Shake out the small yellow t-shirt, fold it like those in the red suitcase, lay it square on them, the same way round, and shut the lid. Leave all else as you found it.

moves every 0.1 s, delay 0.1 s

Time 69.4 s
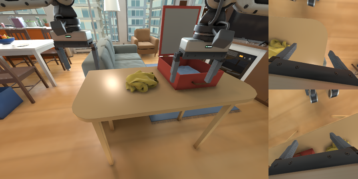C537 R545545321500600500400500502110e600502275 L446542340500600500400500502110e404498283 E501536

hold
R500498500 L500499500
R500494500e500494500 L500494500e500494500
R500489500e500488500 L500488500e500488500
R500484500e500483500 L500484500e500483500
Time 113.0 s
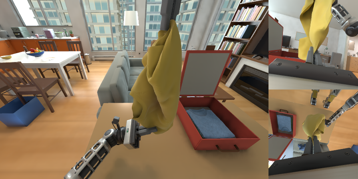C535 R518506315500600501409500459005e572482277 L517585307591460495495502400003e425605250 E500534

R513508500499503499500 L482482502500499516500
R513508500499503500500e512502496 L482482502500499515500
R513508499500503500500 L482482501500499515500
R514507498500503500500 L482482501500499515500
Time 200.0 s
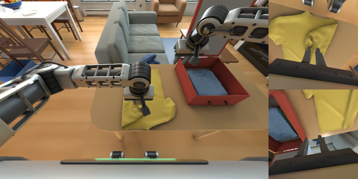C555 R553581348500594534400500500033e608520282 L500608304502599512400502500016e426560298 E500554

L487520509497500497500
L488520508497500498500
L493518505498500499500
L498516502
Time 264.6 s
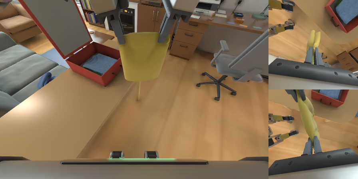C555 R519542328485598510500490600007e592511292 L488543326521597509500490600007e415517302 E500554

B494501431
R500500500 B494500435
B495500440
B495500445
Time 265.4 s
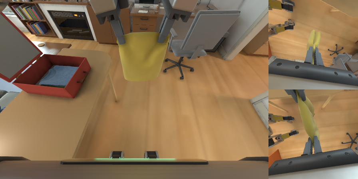C555 R518542328485598510500490599007e590511294 L488542326521597509500490600007e414517301 E500554

L499500500 B498500476
B499500482
R499500501 L499500500 B499500489
B500500496
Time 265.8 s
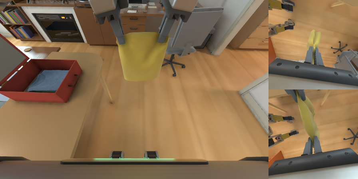C555 R518542328485598510500490600007e590511295 L488542326521597509500490600007e413517300 E500554

B505500500
B515500501
B525500500
R500501502 B535500500
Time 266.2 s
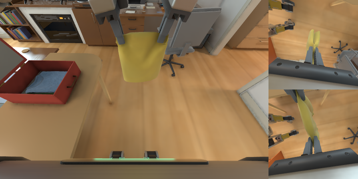C555 R518542328485598510500490599007e589511297 L488542326521597510500490600007e413517302 E500554

B543500500
B550500500
B556500500
L500500501 B562500500
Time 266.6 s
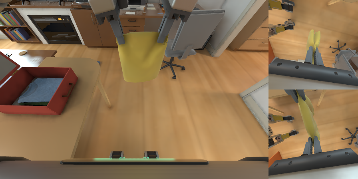C555 R518542328485598510500490599007e589511299 L488542326521597510500490600007e413517304 E500554

B566500499
B567500499
B568500500
B567500500
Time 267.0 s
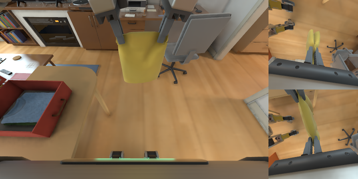C555 R518542328485598510500490599007e589511295 L488542326521597509500490600007e413517300 E500554

B565500500
B561500500
B557500500
B550500500
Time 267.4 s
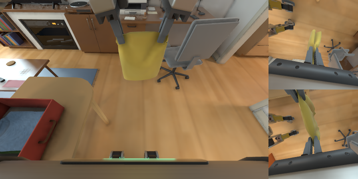C555 R518542328485598510500490600007e589511298 L488542326521597509500490600007e413517303 E500554

B543500500
B534500500
B525500500
B516500500
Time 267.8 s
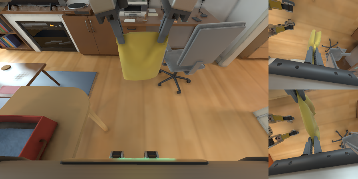C555 R518543328485598510500490600007e589511295 L488543326521597509500491600007e413517300 E500554

hold
B501500504
B500500510
B502500517
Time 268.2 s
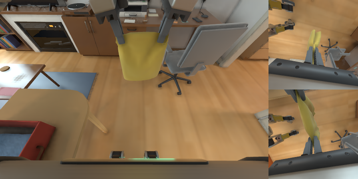C555 R518542328485598510500490600007e589511296 L487542326521597509500490600007e412517300 E500554

B504500523
B505500530
R499500500 L499500500 B505500537
B505500544
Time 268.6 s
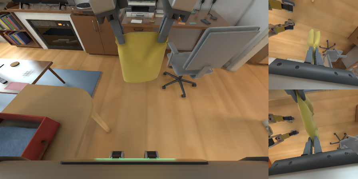C555 R518542328485598510500490600007e588511297 L487542326521597509500490600007e411517299 E500554

B506500549
B507501554
B508501560
R499500500500499500500 L499500500 B508500565
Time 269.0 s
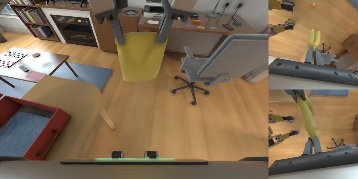C555 R518543328485598510500490600007e587511298 L487542326521597509500490600007e410517299 E500554

B509500569
B509501572
B509501576
L499500500 B510501579
